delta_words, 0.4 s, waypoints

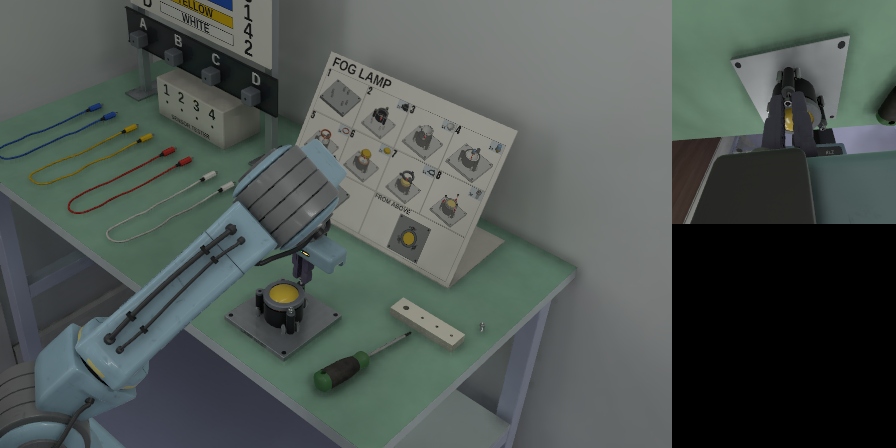R -13 929 1095, -3 100 3, 75 4 -66, 8. Base. Camera 1807, 3 60 80, 100 -5 0

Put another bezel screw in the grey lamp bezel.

R down 4 close 7 B500500500
